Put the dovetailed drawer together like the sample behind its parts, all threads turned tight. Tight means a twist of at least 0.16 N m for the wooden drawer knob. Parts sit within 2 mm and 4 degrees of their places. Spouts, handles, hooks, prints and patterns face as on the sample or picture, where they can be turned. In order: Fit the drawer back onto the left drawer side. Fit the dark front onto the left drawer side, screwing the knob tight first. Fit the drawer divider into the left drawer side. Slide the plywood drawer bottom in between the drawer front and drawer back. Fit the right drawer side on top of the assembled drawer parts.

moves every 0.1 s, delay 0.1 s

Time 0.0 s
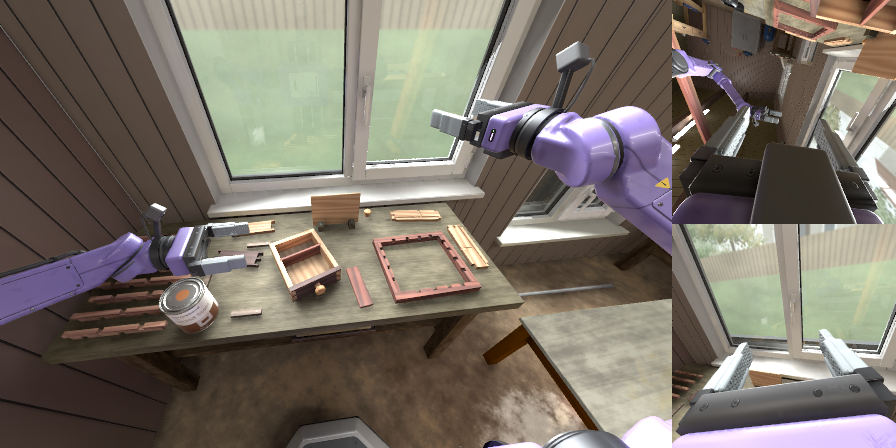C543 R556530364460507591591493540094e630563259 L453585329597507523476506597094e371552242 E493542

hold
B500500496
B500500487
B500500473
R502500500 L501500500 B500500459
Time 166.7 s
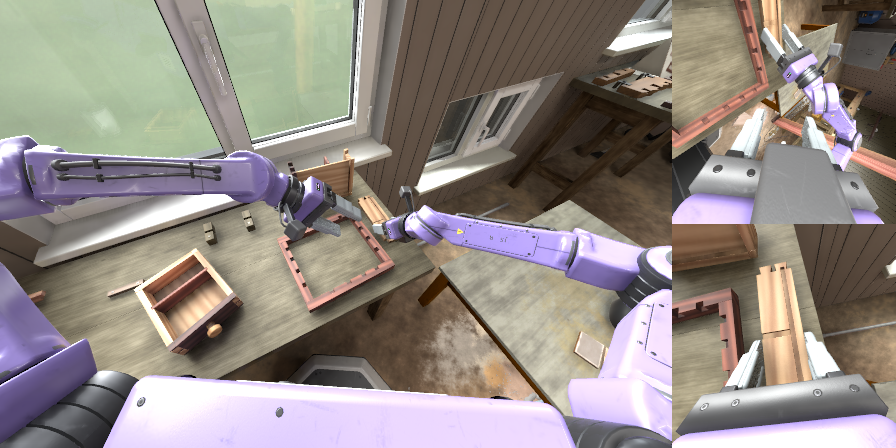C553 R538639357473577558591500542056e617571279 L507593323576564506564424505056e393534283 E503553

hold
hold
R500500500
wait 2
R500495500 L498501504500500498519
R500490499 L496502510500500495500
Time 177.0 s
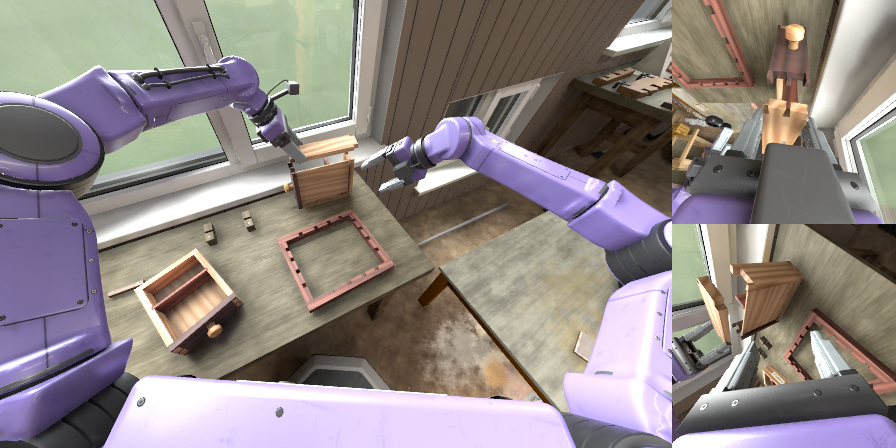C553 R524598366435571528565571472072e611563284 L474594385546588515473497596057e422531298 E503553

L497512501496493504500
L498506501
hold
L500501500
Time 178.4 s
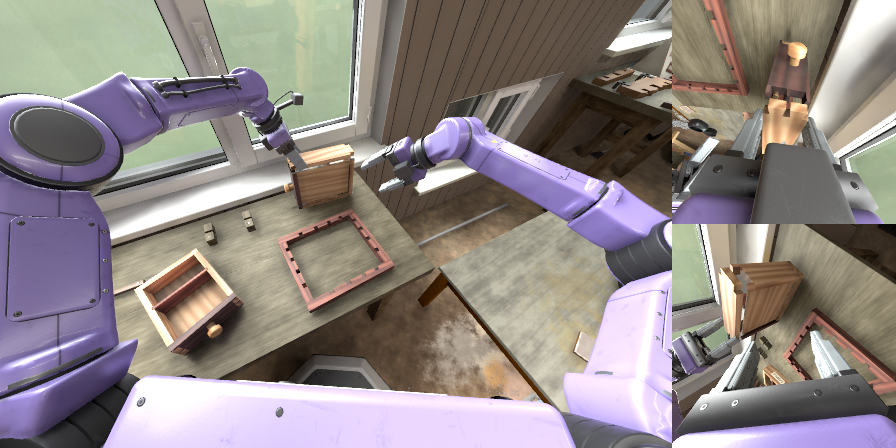C553 R524598366435571528565571472072e611563285 L473600385539591515465500594057e425532299 E503553

L500508499
L500508499
L500507499
L500508499500500500500
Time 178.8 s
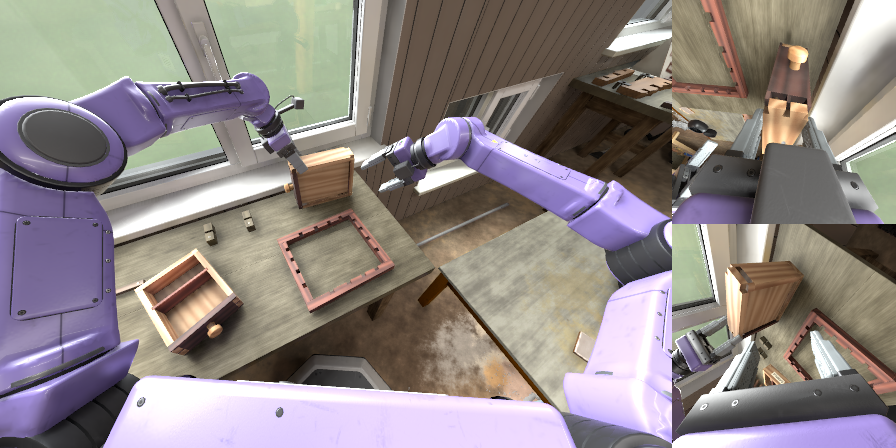C553 R524598366435571529565571472072e611563285 L473602385539591514465501594057e425533300 E503553

L499507500
L499506500500500500500
hold
hold
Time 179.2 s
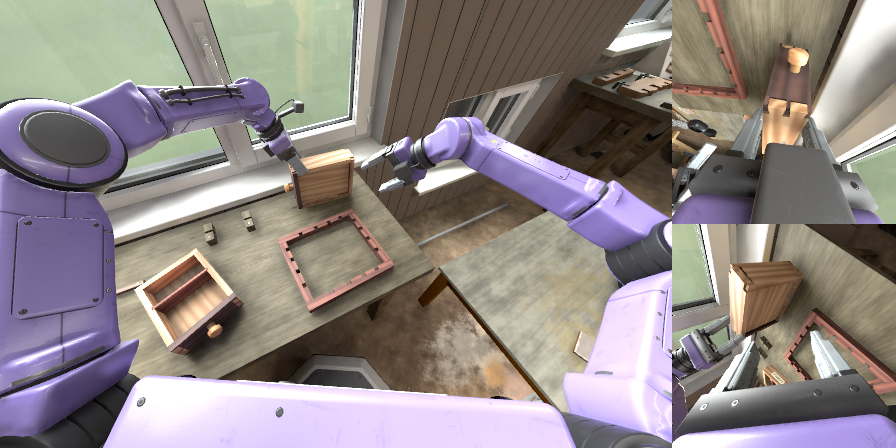C553 R524598366435571529565571472072e611563285 L473604385540590515465500594057e425534300 E503553

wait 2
L499502500
L500503500
L500505500499500502500
L500507500
L500510500
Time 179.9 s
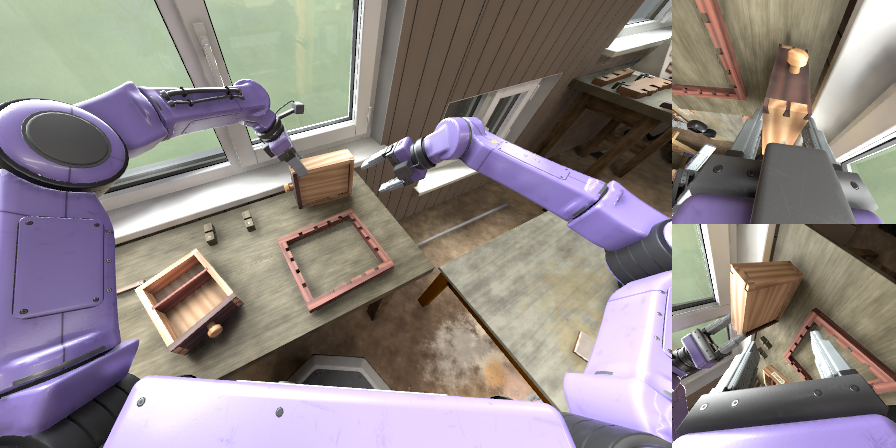C553 R524598366435571529565571472072e611563285 L473605385539591515465500594057e425534300 E503553

L500512499499500501500
L500513499
L500514500
L500513500
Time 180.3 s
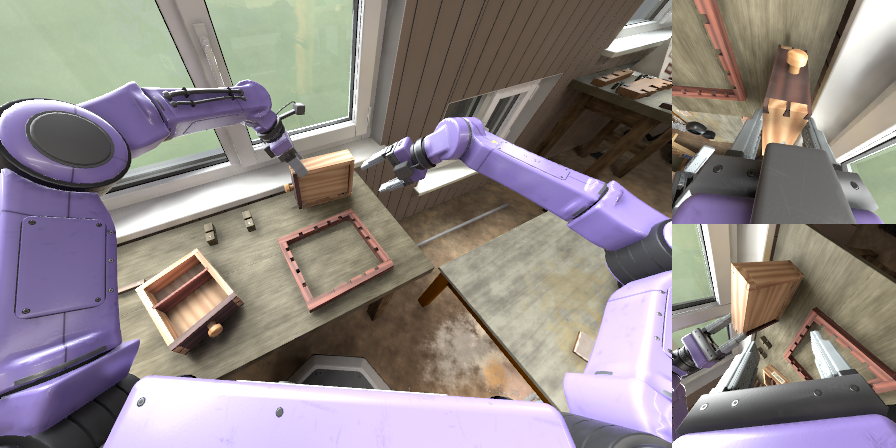C553 R524598367435571529565571472072e611563285 L473605386539591516465499594057e425534301 E503553

L500511500
L500509500
L500506500
L500504500499500500500
L500503500
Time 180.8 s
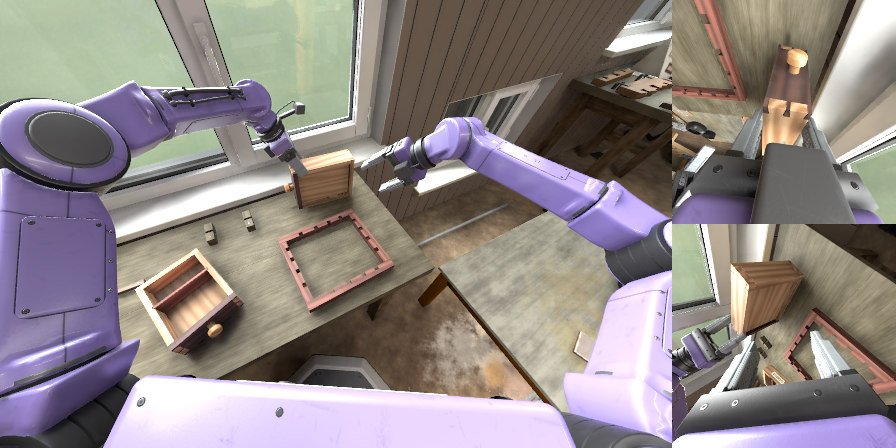C553 R524598366435571529565571472072e611563285 L473605386539591515465499594057e426534301 E503553

hold
hold
hold
L500503500499500500512
hold
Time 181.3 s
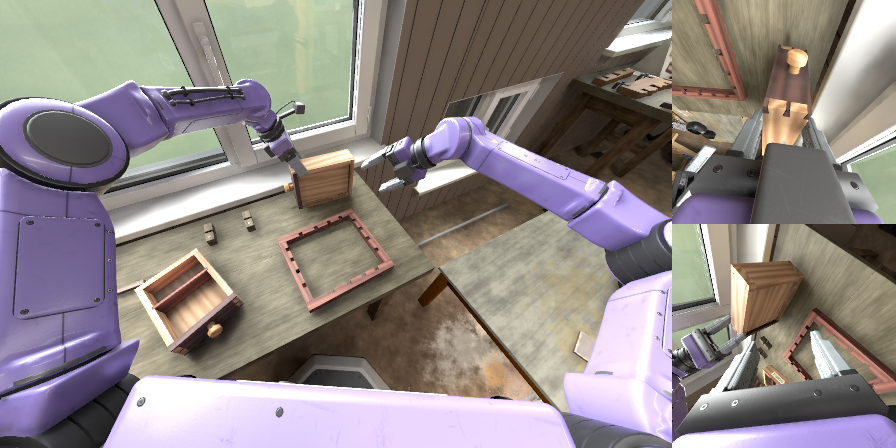C553 R524598366435571529565571472072e611563285 L473605385539591515465499594058e425533300 E503553

hold
hold
L500497499
L498494499
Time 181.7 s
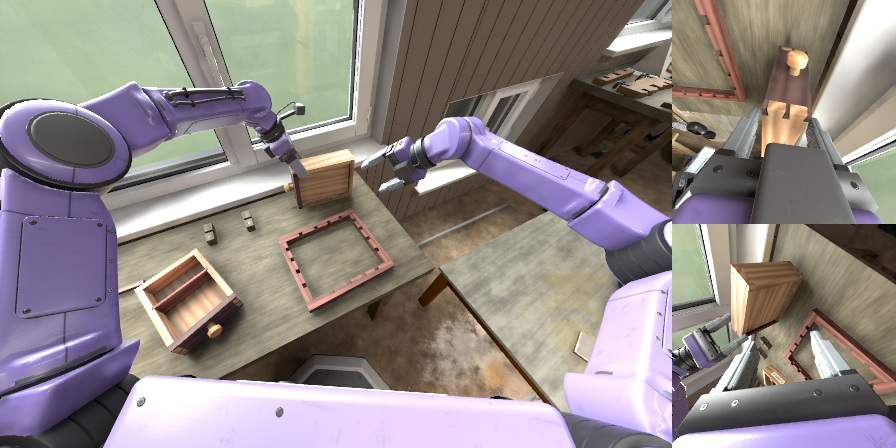C553 R524598366435571529565571472072e611563285 L473605385539591515465500594069e426534300 E503553

L495489498
L492481497
L489473496
L487464495
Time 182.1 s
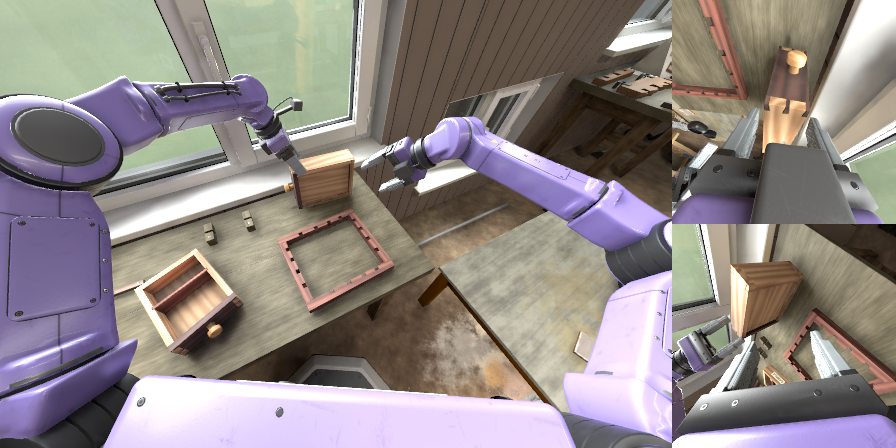C553 R524598366435571528565571472072e611563285 L472602384539591515465500594069e425532299 E503553

L485456494e489485487
L483450493e489485486
L484448494e491486487
L485451494e495488489
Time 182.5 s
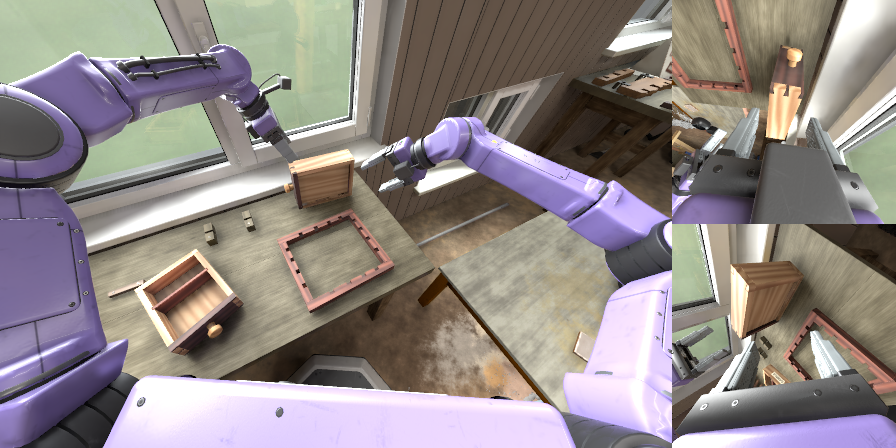C553 R524598366435571528565571472072e612563285 L466586382539591515465500594069e421527294 E503553

L489459496e497491492
L492470496
L495481498
L497490499
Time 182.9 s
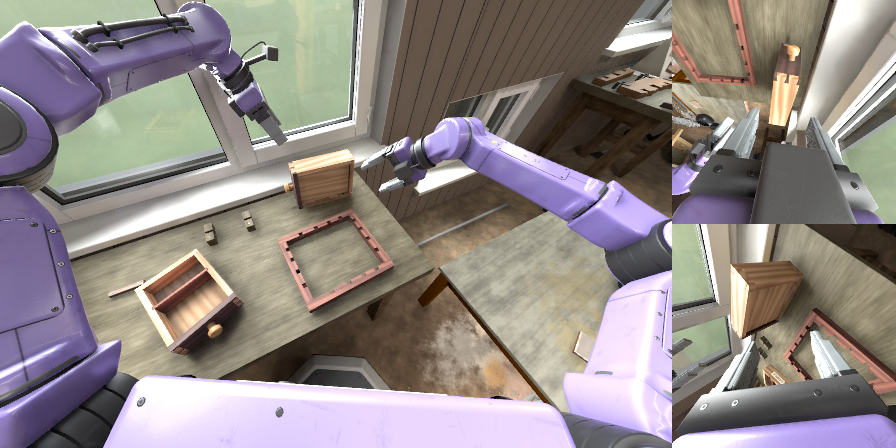C553 R524599366435571528565571472072e611563285 L463575381539591515465500594069e420524292 E503553

hold
hold
hold
hold
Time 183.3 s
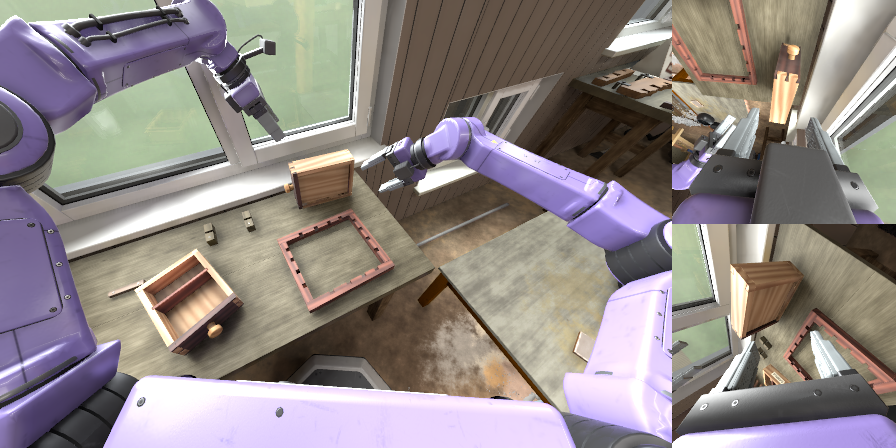C553 R524599366435571528565571472072e611563285 L463573381539591515465500594069e420524292 E503553

hold
hold
hold
hold
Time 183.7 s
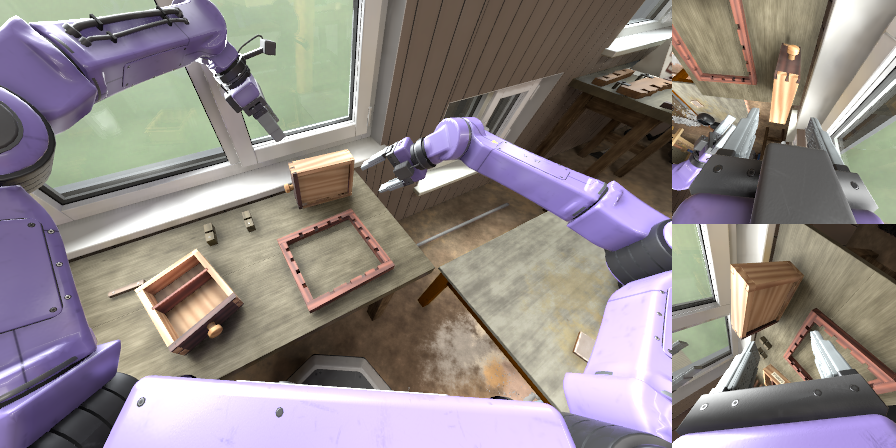C553 R524599366435571528565571472072e611563285 L463573381539591515465500594069e420524292 E503553

hold
hold
hold
hold
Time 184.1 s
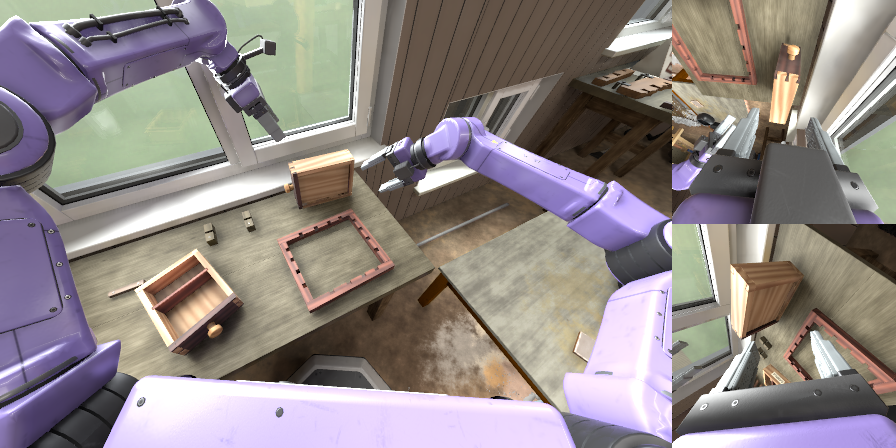C553 R524599366435571528565571472072e611563285 L463573381539591515465500594069e420524292 E503553

done
